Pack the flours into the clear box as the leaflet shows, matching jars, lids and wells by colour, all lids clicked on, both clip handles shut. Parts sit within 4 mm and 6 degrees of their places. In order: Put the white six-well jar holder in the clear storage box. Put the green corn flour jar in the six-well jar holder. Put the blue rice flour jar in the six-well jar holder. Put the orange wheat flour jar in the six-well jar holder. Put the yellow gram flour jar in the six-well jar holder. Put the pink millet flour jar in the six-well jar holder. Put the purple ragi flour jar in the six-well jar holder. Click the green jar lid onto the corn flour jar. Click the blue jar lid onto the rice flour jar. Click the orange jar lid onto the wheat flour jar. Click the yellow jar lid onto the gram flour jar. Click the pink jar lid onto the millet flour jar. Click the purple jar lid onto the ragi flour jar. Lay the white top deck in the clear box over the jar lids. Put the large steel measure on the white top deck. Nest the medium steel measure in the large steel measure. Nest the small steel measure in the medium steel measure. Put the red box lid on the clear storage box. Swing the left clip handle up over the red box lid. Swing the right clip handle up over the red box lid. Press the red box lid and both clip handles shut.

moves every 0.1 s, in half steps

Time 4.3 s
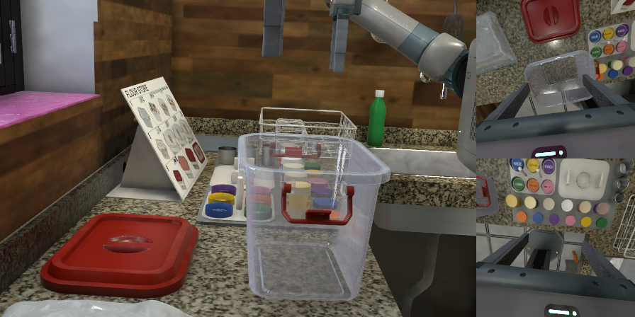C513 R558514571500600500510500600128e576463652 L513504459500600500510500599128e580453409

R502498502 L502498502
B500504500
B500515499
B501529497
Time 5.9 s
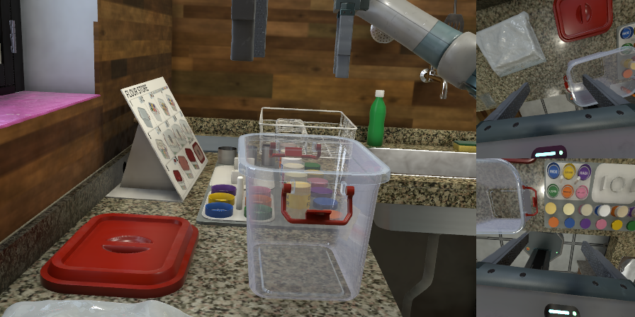C513 R553514526500600499513501599128e573464606 L503503416500600500514500599128e568453363

hold
hold
hold
hold
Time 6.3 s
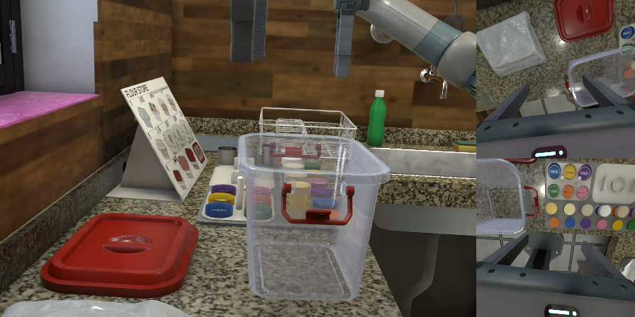C513 R552514524500600500513500599128e573463606 L503504414500600500514500599128e569453362

hold
hold
hold
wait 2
E490500
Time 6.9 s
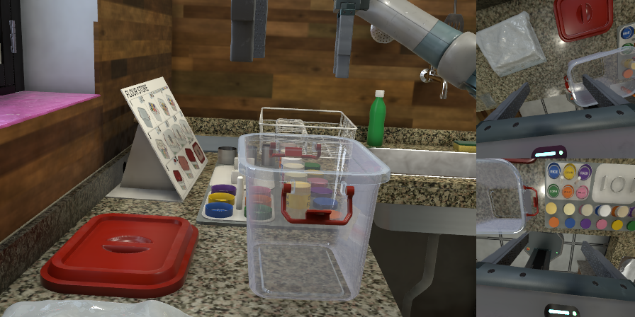C513 R553514525500600500513500599128e573463606 L503504415500600500514500599128e569453362

E465500
E436500
E419500
E423500
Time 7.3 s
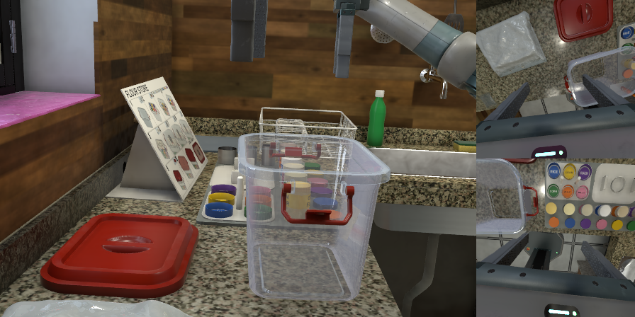C513 R553514525500600500513500599128e573463606 L503504415500600500514500599128e569453362

E448500
hold
hold
hold
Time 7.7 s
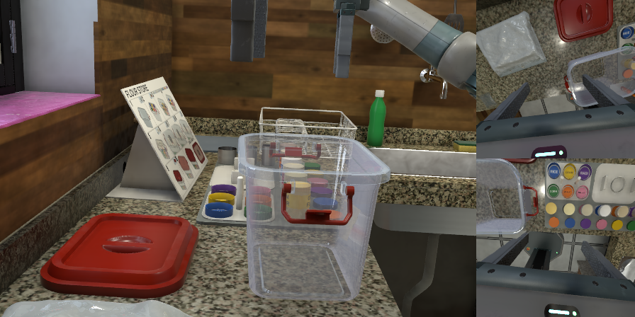C513 R553514525500600500513500599128e573463606 L503504415500600500514500599128e569453362

hold
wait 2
R484518508500498500480 L509506478
R462538513 L517514452
R440564521500496500500 L525526419
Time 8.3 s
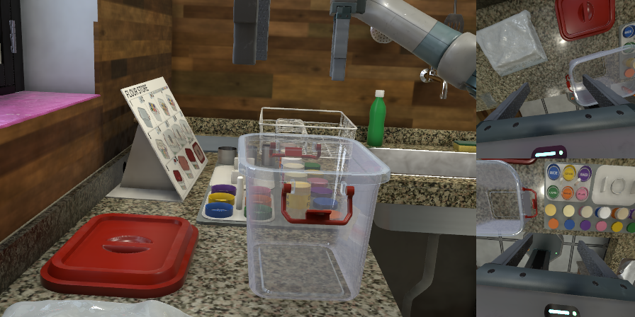C513 R550517526500600500512500599108e572466606 L504505411500600500514500599128e570455359

R424578524e472562512 L528532399e540544433
R416588527501496502500e472566510 L531536388e547550429
R412590528501496502500e473566507 L534534384e550554430
R413590530501494502500e474566505 L534536384e547560435
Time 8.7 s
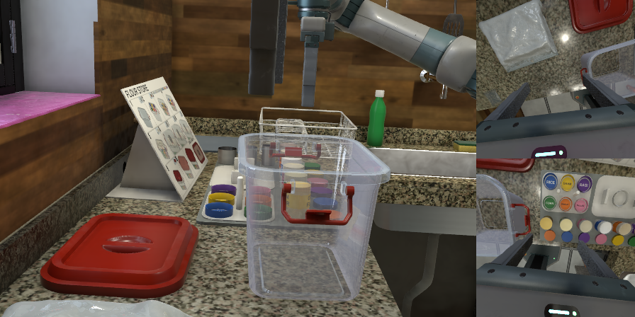C513 R535532530501600500510500599108e567477608 L509511392500600500514500599128e579464346

R411590531501494502500e475566502 L534536386e547562439
R411590531501494502500e476564498 L533536387e542572443
R411590531501494502500e475562494 L532534391e537576449
R411590531e476560491 L528528410
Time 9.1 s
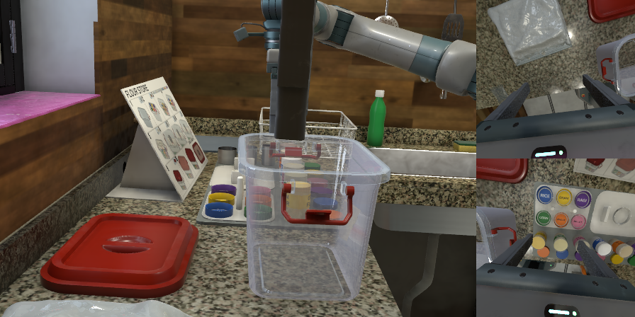C513 R521547535501600500507500600108e562488608 L514517374500600501514499599128e587477335

R415586530499496503500e477556489 L523520433
R428572525499496503500 L515510463
R448554520 L507502485
R470530512501498504500
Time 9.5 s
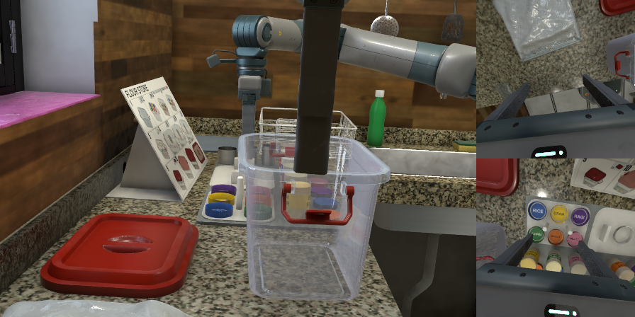C513 R505562539501600499504501600108e559497606 L517521362500600500514500599128e591483331

R487512507
hold
hold
hold
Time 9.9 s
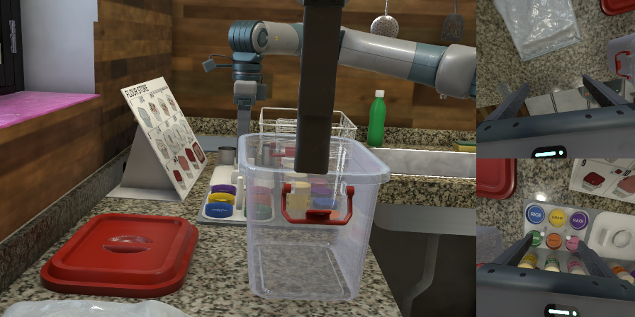C513 R504564540500600500504500600108e558498606 L517521362500600500514500599128e591483331

hold
hold
L503496503
R503496503 L506494504
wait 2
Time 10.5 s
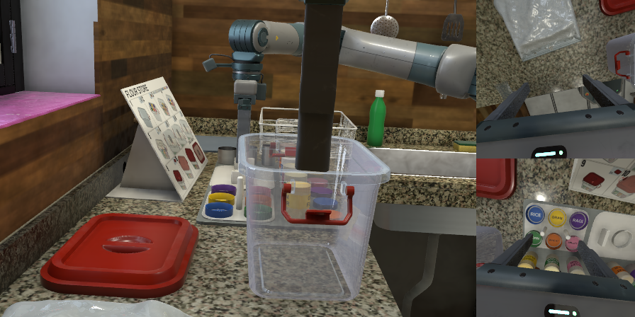C513 R504564540500600500504500600108e559498606 L517521362500600500514500599128e591483331

hold
R503498501
hold
R503506501
R503526501
R501546502
R501558502499498498500
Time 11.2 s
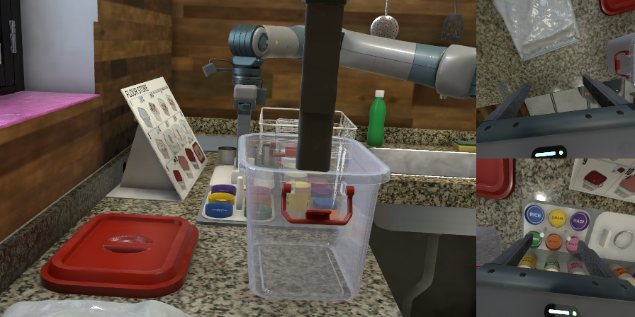C513 R503568540500600500504500600108e558500606 L517521362500600500514500599128e591483331

R501558502
R502552499
R503540501
hold
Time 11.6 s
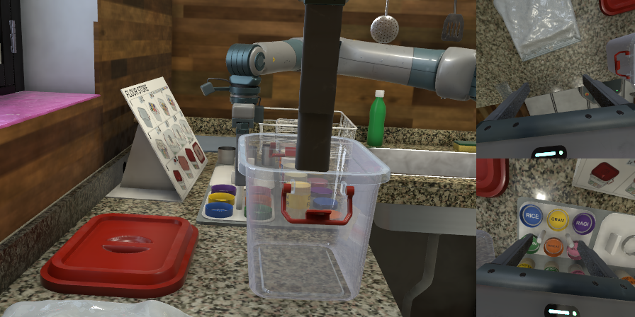C513 R503577540501600500503500600108e557506606 L517521362500600500514500599128e591483331

hold
R503500501
hold
hold
R503498501501500502460
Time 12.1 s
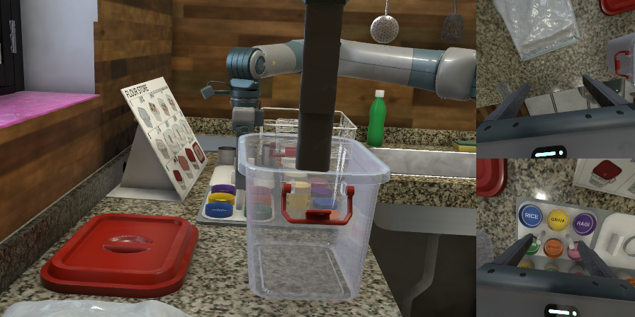C513 R503579540501600500503500600108e558506606 L517521362500600500514500599128e591483331

R503498501501500502460
R503498501500500500460
R503498501500500500490
R503486501498500501490
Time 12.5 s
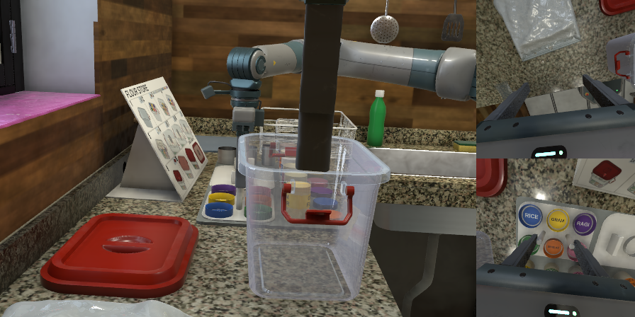C513 R503579540500600500503500600087e558506606 L517521362500600500514500599128e591483331

R503458501498500501490
R501424502
R501390502e504440492
R503372501
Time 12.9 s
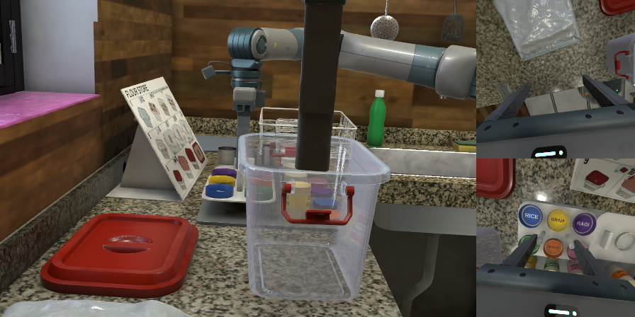C513 R503565540500600499503501600087e558501606 L517521362500600500514500599128e591483331

R503362501
R503362501
R503362501
R506366494
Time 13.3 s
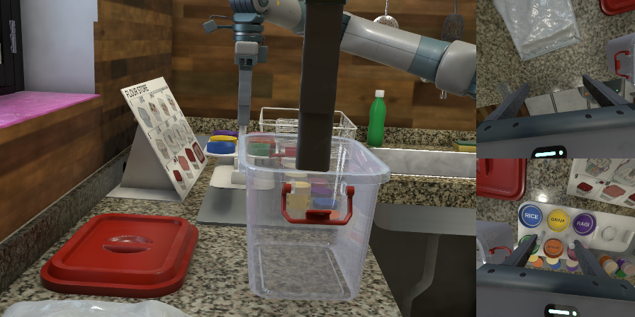C513 R503540540500600499503501600087e560488604 L517521362500600500514500599128e591483331

R511372477e499428460
R519394451
R530430417 L503498501
R538464391500498500500
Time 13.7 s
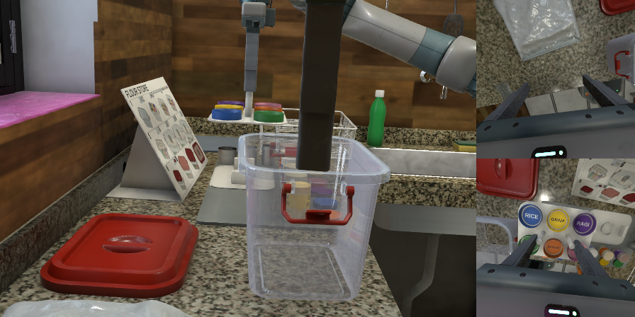C513 R507524530500600500503500600087e559476596 L517521362500600500514500599128e591483331

R544486379
R545494374500498500500e472478421
R545496374500498500500e475476416
R547496373
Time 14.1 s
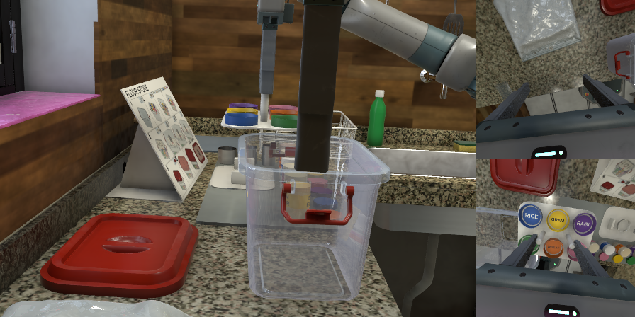C513 R514523507500600501501499600087e554472583 L517521362500600500514500599128e591483331

R547498373498498501500
R547498373498498501500
R546498376
R546496376498498501500
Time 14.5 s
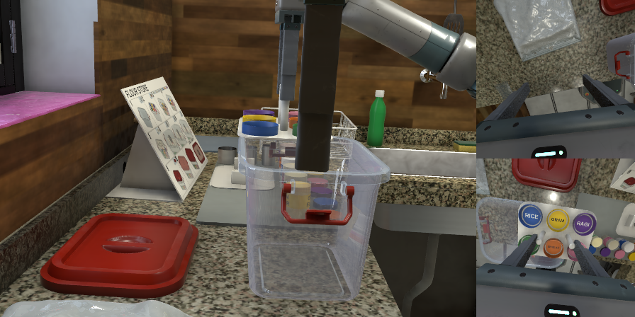C513 R522523484500600500501500600087e550469566 L517521362500600500514500599128e591483331

R546496376e491486391
R543496386500496500500e497486395
R533498408
R524498436
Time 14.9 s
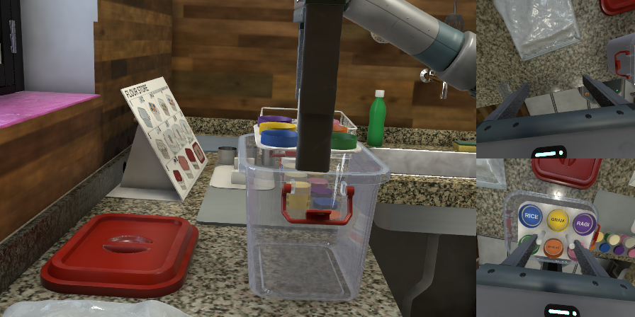C513 R529523464500600501499499600087e550466547 L517521362500600500514500599128e591483331

R512498468498500501500
R507496491
hold
hold
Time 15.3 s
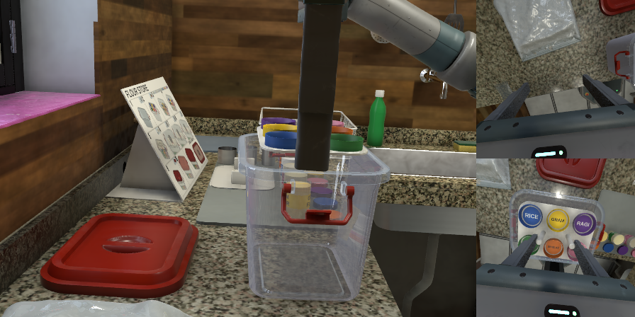C513 R530523462500600500499500600087e550466544 L517521362500600500514500599128e591483331

hold
R503522501
R503548501
R503580501
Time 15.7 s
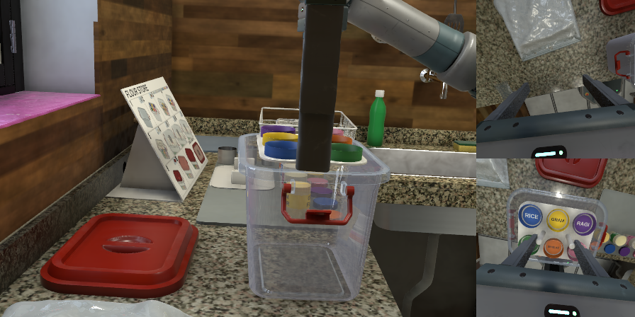C513 R530528461500600500499500600087e549468544 L517521362500600500514500599128e591483331

R503600501
R503612501e476560504
R503616501e477562502
R503616501e478562499
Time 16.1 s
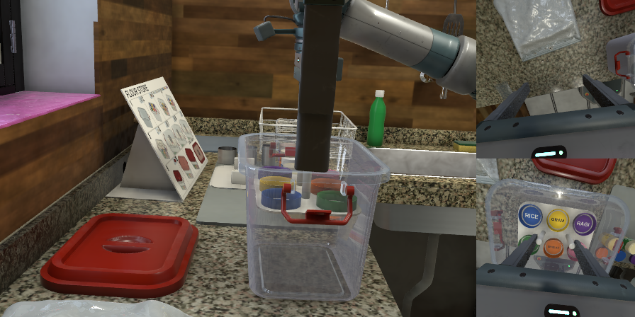C513 R530548461500600500499500600087e545478545 L517521362500600500514500599128e591483331

R505616502
R505612502
R503602501
R503580501
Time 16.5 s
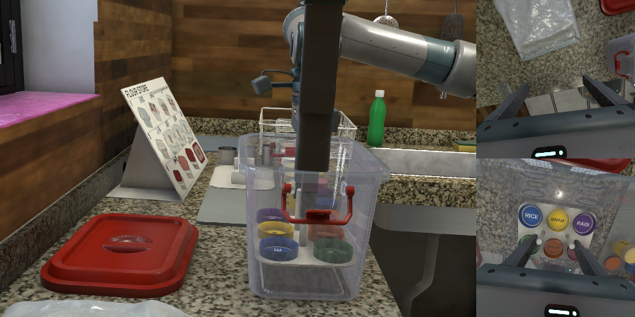C513 R530569461500600500499500600087e541490545 L517521362500600500514500599128e591483331

R503556501
R503538501
R503530501
R503528503
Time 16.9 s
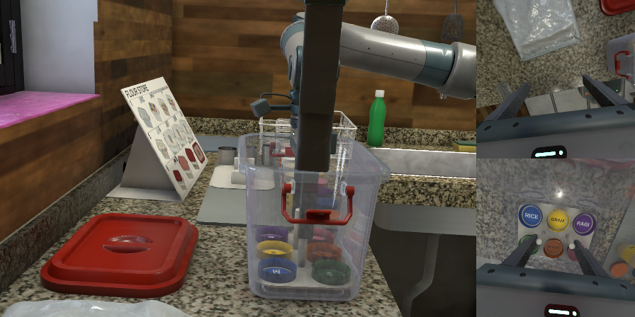C513 R530576461500600500499500600087e540495545 L517521362500600500514500599128e591483331

R503526501
R503516501
hold
hold
hold
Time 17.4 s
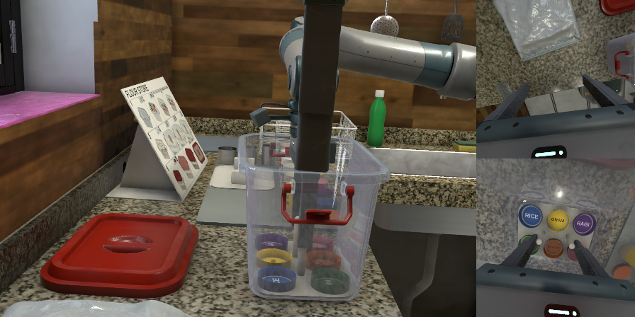C513 R530580461500600500499500600087e540497545 L517521362500600500514500599128e591483331

R503498501500498500513
hold
hold
hold
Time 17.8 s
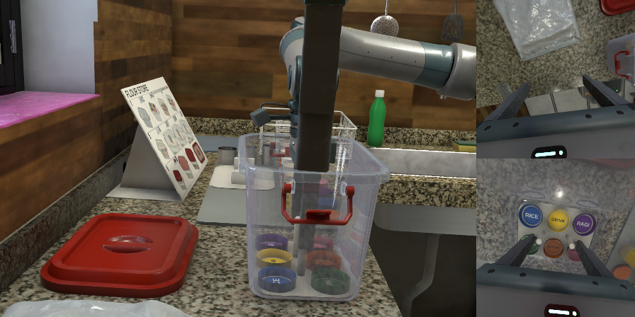C513 R530580461500600500498500600100e540498545 L517521362500600500514500599128e591483331

R501484502
R501456504
R501420504
R503390501e514436504
